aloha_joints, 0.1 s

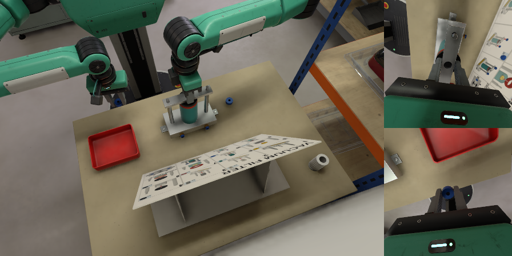R joints 93 36 -98 132 -92 84 -75, 391 -103 93, 0 -1 -100, -16 -99 0, 26. L joints 90 36 -84 116 -88 96 -10, 493 109 161, 1 0 -100, 100 0 1, 29. Torso joints 587. Base. Camera 888 -3 745, -44 13 -89, 34 94 -3
[1.577, 0.628, -1.458, 2.030, -1.528, 1.670, -0.166, 0.26, 1.631, 0.630, -1.712, 2.307, -1.612, 1.465, -1.302, 0.23, 0.587, 0.000, 0.000, 0.000]

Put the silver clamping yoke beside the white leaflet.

[1.578, 0.624, -1.458, 2.025, -1.525, 1.672, -0.167, 0.00, 1.631, 0.629, -1.712, 2.306, -1.611, 1.466, -1.301, 0.00, 0.587, 0.000, 0.000, 0.000]
